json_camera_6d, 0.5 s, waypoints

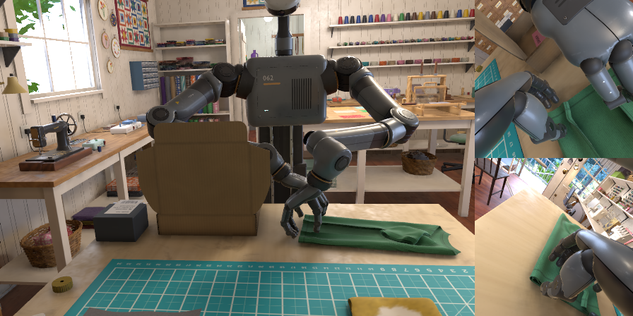R 219 163 1101, 18 96 20, 94 -11 -33, 40, tips 17 19 123, 26 75 125, 6 75 125, -15 75 121. L 185 191 992, 21 96 19, 93 -14 -33, 40, tips 17 -19 124, 26 -75 125, 6 -75 125, -15 -75 121. Base. Camera 470, -4 -97 -24
{"right": {"position": [0.219, 0.163, 1.101], "rotation": [0.293, -0.249, 0.923, 0.939, -0.110, -0.327], "gripper": 0.040, "thumb": [0.017, 0.019, 0.123], "index": [0.026, 0.075, 0.125], "middle": [0.006, 0.075, 0.125], "ring": [-0.015, 0.075, 0.121]}, "left": {"position": [0.185, 0.191, 0.992], "rotation": [0.290, -0.244, 0.926, 0.934, -0.139, -0.329], "gripper": 0.040, "thumb": [0.017, -0.019, 0.124], "index": [0.026, -0.075, 0.125], "middle": [0.006, -0.075, 0.125], "ring": [-0.015, -0.075, 0.121]}, "base": [0.000, 0.000, 0.000]}

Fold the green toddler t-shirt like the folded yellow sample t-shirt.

{"right": {"position": [0.222, 0.182, 1.105], "rotation": [0.294, -0.248, 0.923, 0.938, -0.109, -0.328], "gripper": 0.040, "thumb": [0.017, 0.018, 0.123], "index": [0.026, 0.075, 0.125], "middle": [0.006, 0.075, 0.125], "ring": [-0.015, 0.075, 0.121]}, "left": {"position": [0.188, 0.210, 0.998], "rotation": [0.289, -0.242, 0.926, 0.935, -0.138, -0.328], "gripper": 0.040, "thumb": [0.017, -0.019, 0.124], "index": [0.026, -0.074, 0.125], "middle": [0.006, -0.075, 0.125], "ring": [-0.015, -0.074, 0.121]}, "base": [0.000, 0.000, 0.000]}
